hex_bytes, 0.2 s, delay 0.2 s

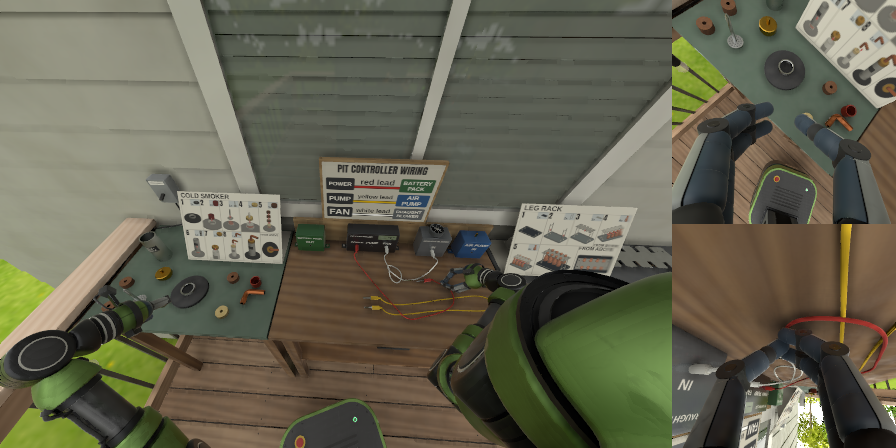R 436 801 452, -53 81 23, -20 15 -97, 0, tips 0 -3 144, 12 2 145, -12 2 146. L -490 593 254, -25 82 52, 81 -12 57, 23, tips 0 20 145, 12 -20 147, -12 -20 147. Base. Head -17 46. Camera 824, 0 72 70, 100 0 0

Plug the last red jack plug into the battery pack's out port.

79D7E27927ED8447F4FFF80077882680087D82180088981A80080B7FE800800800D0D800800800800800800800800800800800800800800
